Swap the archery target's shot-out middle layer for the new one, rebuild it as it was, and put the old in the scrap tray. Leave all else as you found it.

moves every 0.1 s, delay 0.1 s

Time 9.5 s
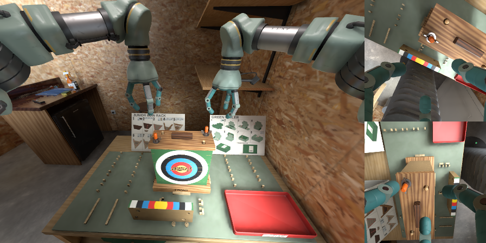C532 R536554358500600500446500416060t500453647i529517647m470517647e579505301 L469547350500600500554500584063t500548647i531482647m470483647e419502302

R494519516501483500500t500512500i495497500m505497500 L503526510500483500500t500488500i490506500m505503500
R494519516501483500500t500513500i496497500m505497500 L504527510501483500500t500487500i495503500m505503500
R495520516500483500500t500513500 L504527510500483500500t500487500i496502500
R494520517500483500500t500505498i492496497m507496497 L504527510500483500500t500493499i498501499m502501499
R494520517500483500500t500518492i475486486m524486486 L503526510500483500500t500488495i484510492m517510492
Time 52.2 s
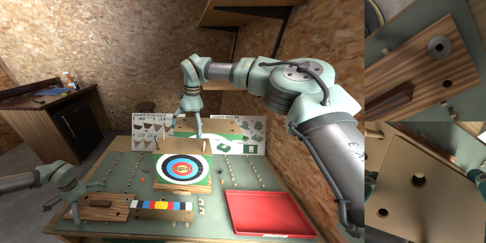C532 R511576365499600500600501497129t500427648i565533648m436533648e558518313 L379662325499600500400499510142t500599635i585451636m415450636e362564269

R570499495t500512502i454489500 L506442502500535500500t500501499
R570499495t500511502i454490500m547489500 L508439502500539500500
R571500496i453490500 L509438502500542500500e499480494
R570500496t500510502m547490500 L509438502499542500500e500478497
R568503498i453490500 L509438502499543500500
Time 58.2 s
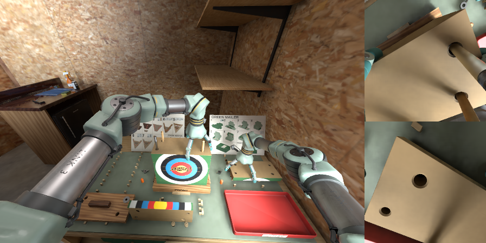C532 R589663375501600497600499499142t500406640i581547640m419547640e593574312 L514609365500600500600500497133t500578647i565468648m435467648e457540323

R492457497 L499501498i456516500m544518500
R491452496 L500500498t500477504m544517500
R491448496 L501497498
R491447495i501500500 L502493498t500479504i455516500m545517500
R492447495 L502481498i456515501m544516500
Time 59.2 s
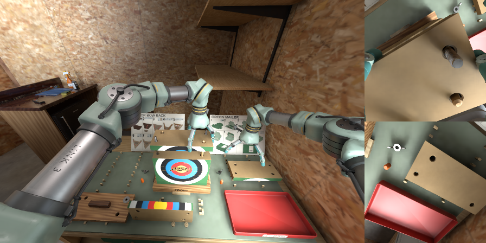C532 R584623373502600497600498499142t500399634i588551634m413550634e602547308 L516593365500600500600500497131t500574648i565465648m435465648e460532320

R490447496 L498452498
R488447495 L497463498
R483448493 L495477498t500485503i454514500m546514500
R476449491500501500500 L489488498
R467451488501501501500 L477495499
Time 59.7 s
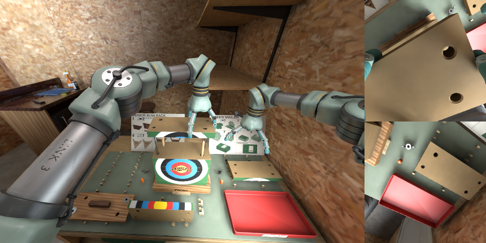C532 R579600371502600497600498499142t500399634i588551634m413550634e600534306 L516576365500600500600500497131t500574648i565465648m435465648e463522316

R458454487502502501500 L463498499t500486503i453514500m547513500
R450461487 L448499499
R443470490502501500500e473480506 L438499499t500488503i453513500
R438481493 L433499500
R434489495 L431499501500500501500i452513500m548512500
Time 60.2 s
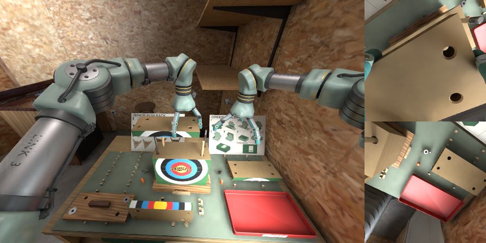C532 R559583367501600500600499497142t500399634i588551634m413550634e595522305 L497576365501600500600499497132t500574648i565465648m435465648e447519317

R433495497500500501500 L432499501t500489502i452512500
R433498498 L432499501
R432499499 L433499501t500490502m549511500
R432499498 L433499500i451512500
R431499498 L432499500t500491502
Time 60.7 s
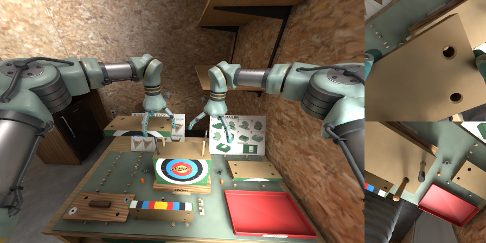C532 R530582366500600500600500497142t500399634i588551634m413550634e578520310 L468576366500600500600500497132t500574648i565464648m435465648e423518313

R432499498 L432500500i451511500
R432499498 L434504500t500492502m550511500
R434499498 L438510500i450511500
R439499498 L442519500t500493502m550510500
R447499498 L446526500m551510499
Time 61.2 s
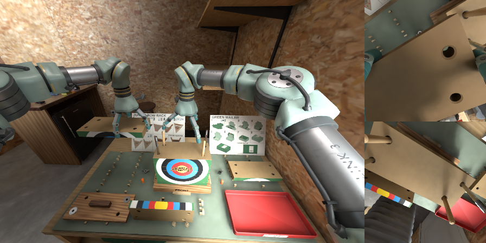C532 R500582366500600499600500497142t500399634i588551634m413550634e553522315 L439579367501600500600499497132t500574648i565464648m435464648e404520306

R462499498 L452531499t500494501i450511499
R476499498 L460529499
R489499497 L471523498
L482514499
R502499497 L492506498
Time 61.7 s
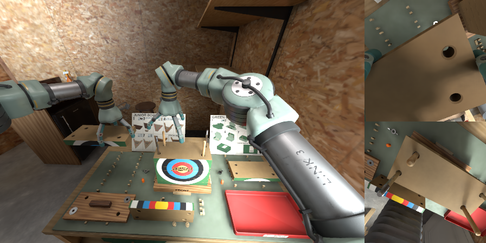C532 R486582366500600500600500497142t500399634i588551634m413550634e536525314 L419593367500600500600500497132t500574648i565464648m435464648e392529301

hold
hold
hold
Li449511499
hold
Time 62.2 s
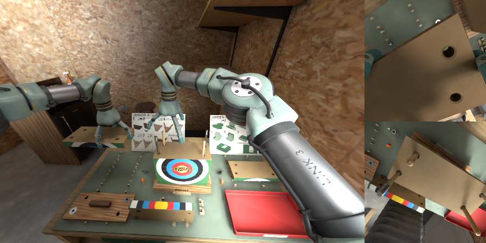C532 R486582366500600500600500497142t500399634i588551634m413550634e535525314 L418594367500600500600500497132t500574648i565464648m435464648e391529301

hold
hold
R503499498 Lt500495501
hold
hold
hold
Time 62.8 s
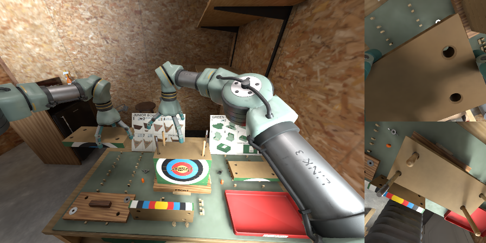C532 R486582366500600500600500497142t500399634i588551634m413550634e535525314 L418594367500600500600500497132t500574647i565464648m435464648e391529301

R502505497t500497498i502501498m497502498 L499503498
R502512497 L497511498
R502525497t500498498 L492525498
R502536498 L488537499
R502548498 L484550499
R502554498i502501499 L483558499
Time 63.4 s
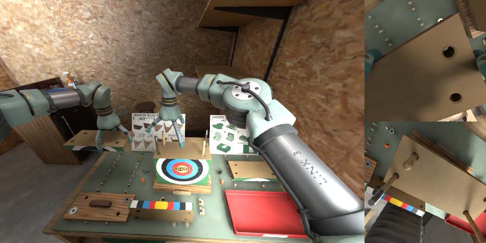C532 R486591366500600500600500497142t500397631i588551634m411552633e537531317 L415603367500600500600500497132t500574647i565464648m435464648e389536302

R502554497 L486563498
R502549497t500504504i496497504m504497503 L489565498
R502539497t500511509i489494508m511494508 L494566498t500496501
R502530497t500512509m511494508 L498566498
R501519497t500512508i492496506m510494508 L501565498
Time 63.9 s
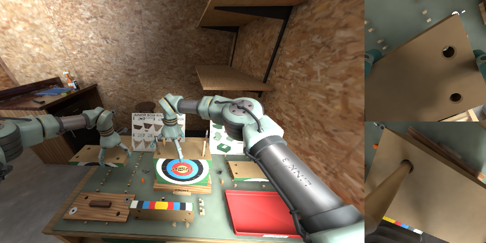C532 R486613366500600500600500497142t500403637i583548638m417548637e540543320 L409633367500600500600500497132t500574647i565464648m435464648e388553303

R502511498t500511507i490494507m509494507 L502564498m552510499
R502505498t500498498i490494506m509494506 L501558498
Ri490494505m510494504 L501552498t500497501i461513502m540513502
Ri491495502m510494502 L502538498t500499501i487503503m513503503
Rt500501500i497498501m505497501 L502526498t500501500i500499500m499499500
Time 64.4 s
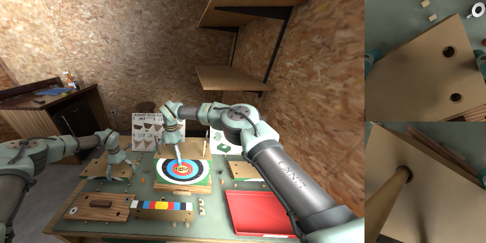C532 R486618366500600500600500497142t500406639i571541646m429541646e540545320 L409658367500600500600500497132t500575647i565464648m435465648e392566306

Rt500511506i485492505m514493505 L501513498t500501500i501498500m498498500
Rt500523509i470484506m529485506 L500506498t500502500i502497500m498497500
Rt500531510i457477503m542478503 Lt500504500i503497500m498497500
R502500498m541479503 Lt500512496i511492495m490492495
R502501499i458482502m541482502 Lt500512494i512491493m488492493
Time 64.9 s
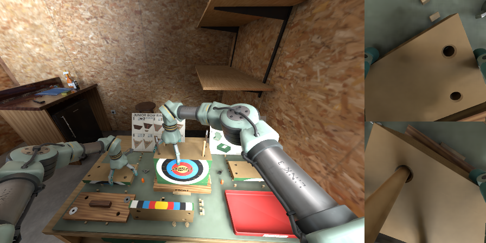C532 R486617366500600500600500497141t500411641i566534648m435534648e539545320 L409666367500600500600500497141t500578647i569462647m431462647e393572307

R502501499m541483502 Li508494495m492494495
R501501498i457484502m542484502 Lt500504497
R500500498 L502497499
R499495498 L502492499
R499487498 L504485499t500501500m499500499
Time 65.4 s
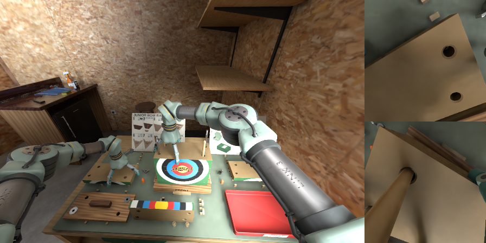C532 R485617366500600500600500497138t500415643i565534648m435533648e538545320 L409666367500600500600500497142t500591641i579454642m421455642e394572307

R500474498t500520506i457484502m544484502 L505472498t500509494i507496493m492496493
R501460498i455484501m545486501 L507460497t500510493i508495493m491495493
R502447498i454486501 L509447497
R502438497t500516504i455487501m544488501 L511439497
R502434497 L511433498
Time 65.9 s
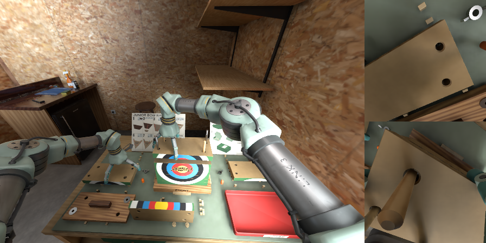C532 R484606366499600500600501497135t500418645i565533648m435532649e537538318 L411654367500600500600500497142t500600635i586450636m414450636e391564305

R502435497 L511431498
R502443497t500514504i455488501m545488501 L511430498
R503453497 L512430498
R504468497t500512503i454488501m545488501 L511430498m500500499
R507480497 L513431499
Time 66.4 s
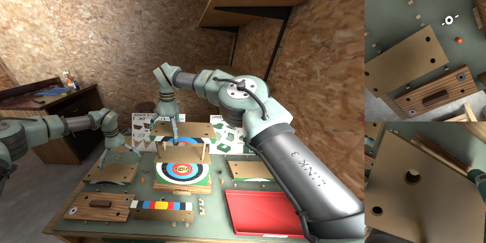C532 R484579366499600500600501497135t500419645i565534648m435533649e532524313 L416621367500600500600500497142t500601634i587450635m413450635e389543303

R516491497t500511503i453489501m546489501 L516433499
R528496496 L522436499
R545499495t500510503i452489501 L531440498
R558500494500501499500t500509503m547489501 L540445498e528468507
R567500494 L549455497
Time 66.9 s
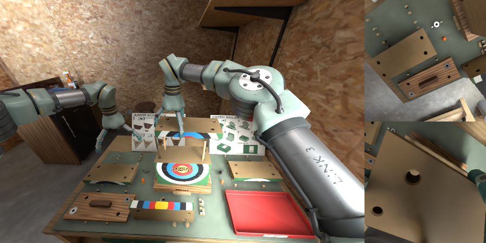C532 R492576366500600500600500497135t500419645i565534648m435534649e541521313 L423596367500600500600500497142t500601634i587450635m413450634e393531303

R570499494t500508502i451489500 L555465497
R570499495i451490500m548490500 L560478496
R569499495t500507502 L564487496
R569499495t500506502 L567495496
R569499495i450490500m549491500 L569498496
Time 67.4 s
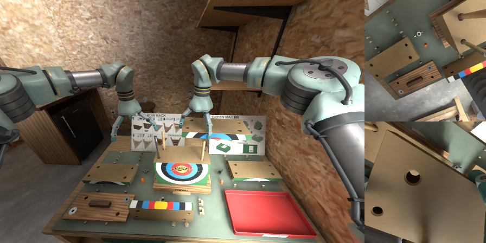C532 R523576365500600500600500496135t500419645i565534648m435534648e573517310 L449582367499600500600501497142t500601634i587450635m413450634e410521310

R570499495t500505502 L570499495
R570500495i450491500 L570499495
R568504497t500504501i449491500m550491500 L570499495
R565509501m550492500 L569499495
R561518506t500503501 L568498495
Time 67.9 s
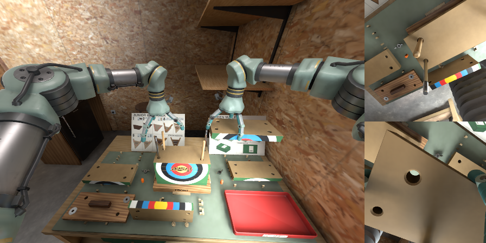C532 R551577364500600500600500496136t500419645i565535648m435534648e591517304 L476582366499600500600501497142t500601634i587450635m413450634e427521315

R558524510m551492500 L567499496
R553529513 L561499496
R547529514 L554499496
R536524511 L539498496
R526517507t499503501 L525499497
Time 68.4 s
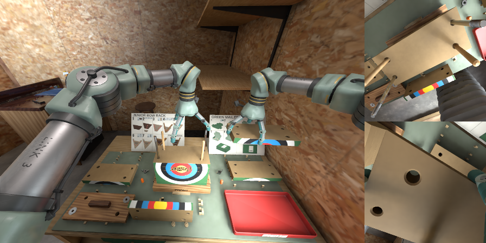C532 R578590370500600500600500497136t500418644i565534648m435534649e601527302 L507582365499600499600501497142t500601634i587450635m413450634e455523318

R513508503 L511499497
hold
hold
R498497498
hold
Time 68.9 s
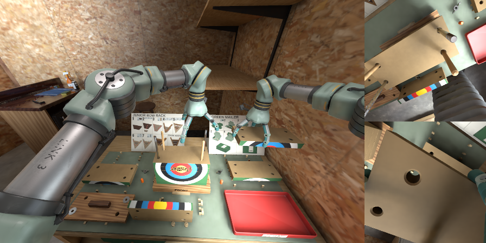C532 R583594372500600500600500497136t500418644i565534648m435534649e602529303 L512581365499600500600501497142t500601634i587450635m413450634e459523318

hold
hold
R498497498 L497499498
R496497499 L495499498
R495497499
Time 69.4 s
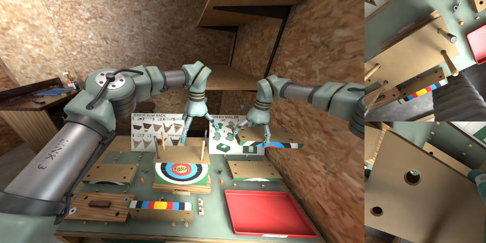C532 R584594372500600500600500496136t500418644i565534648m435534649e602529303 L512582365499600500600501497142t500601634i587450635m413450634e459523318

hold
L498499497
hold
hold
R501503498 L499505498t500502498i503498498m497498498
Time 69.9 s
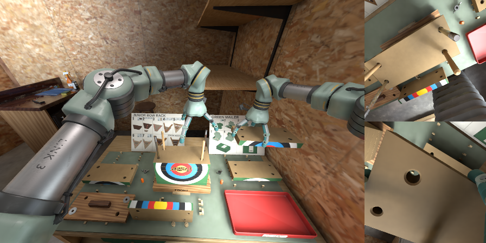C532 R583594372500600500600500497136t500418644i565534648m435534649e602529303 L512582365499600500600501497142t500601634i587450635m413450634e458523318

R503511499 L498512498
R507524501 L498525498t500502498m497498498
R511537503500499498500 L498535498
R516549505 L499547498
R518558505501499497500 L499554498
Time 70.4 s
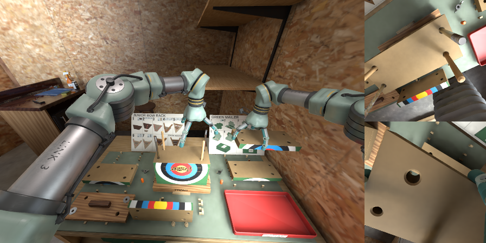C532 R585601373500600500600500497136t500418644i565534648m435534649e603534304 L512589365499600500600501497142t500603632i590448633m411449633e457527320

R516562504 L498558498
R511564502 L498556498
R505564500 L498551497
R501564499 L498544497t500496504i497502502m504502503
R499562498 L498534498t500488509i490506507m511506508
